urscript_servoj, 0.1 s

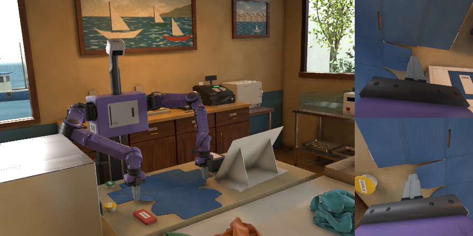R joints 86 33 69 82 -68 -79 76, 547 -165 30, 0 -1 -100, 7 100 -1, 0. L joints 99 33 47 76 -53 -66 49, 573 252 32, 0 1 -100, 6 100 1, 0. Torso joints 788. Base. Camera 1895 -824 726, -81 55 -20, 57 82 -5
servoj([1.4932, 0.5691, 1.2073, 1.4291, -1.1947, -1.3798, 1.3329]) # right
rq_move(255) # right
servoj([1.7231, 0.5743, 0.8194, 1.3282, -0.9334, -1.1440, 0.8550]) # left
rq_move(255) # left
set_torso([0.788])
set_base([0.000, 0.000, 0.0000])

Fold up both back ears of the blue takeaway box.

servoj([1.5463, 0.5516, 1.2274, 1.4559, -1.1363, -1.4375, 1.3801]) # right
rq_move(254) # right
servoj([1.7926, 0.5656, 0.8282, 1.3800, -0.8913, -1.1956, 0.9074]) # left
set_torso([0.786])
set_base([0.000, 0.000, -0.0001])
